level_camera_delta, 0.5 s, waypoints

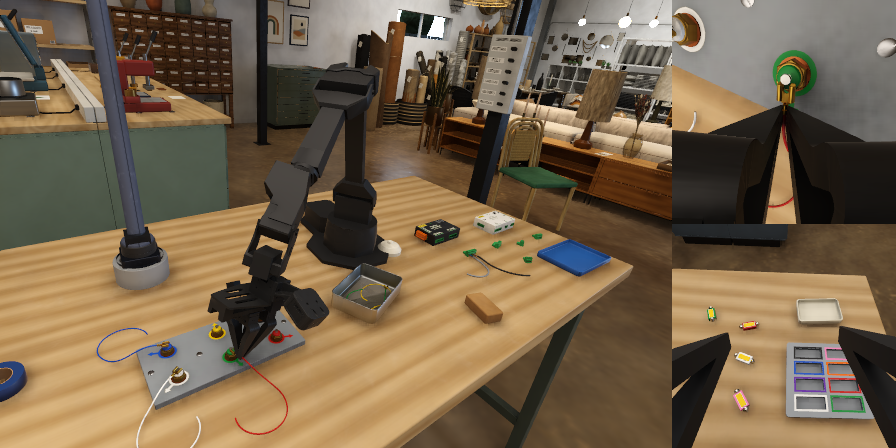R -630 274 177, 49 56 -67, -77 -8 -63, 66. L -106 437 436, -21 95 -24, 59 32 74, 2. Camera 470, 4 43 90, 100 -8 0

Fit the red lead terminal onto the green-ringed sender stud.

R500500500500500500500 L498500501500500501498
